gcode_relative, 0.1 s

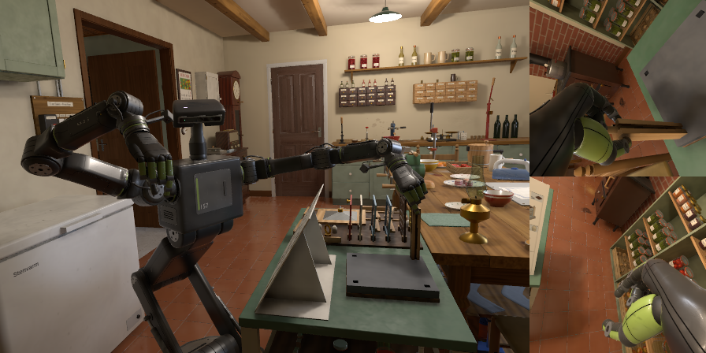R 375 -358 352, 0 0 -100, 100 0 0, 22, tips 15 21 124, 15 72 125, 6 43 74, -10 40 66, -21 39 60. L 681 347 200, 33 22 -92, -59 81 -2, 10, tips 16 -30 124, 15 -66 126, 7 -44 69, -10 -41 61, -22 -40 55. Base. Camera 1119 -759 514, -70 70 -17, 71 70 -4

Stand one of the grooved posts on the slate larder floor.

T2 G91 G1 X0.0 Y0.0 Z0.0 A0.0 B0.0 C0.0 S21.8
T2 M100 (thumb) 0.2 7.7 0.0
T2 M100 (index) -0.2 -6.3 0.0
T2 M100 (middle) 0.1 -0.1 1.0
T2 M100 (ring) 0.1 0.2 1.1
T2 M100 (little) -0.3 0.0 1.1
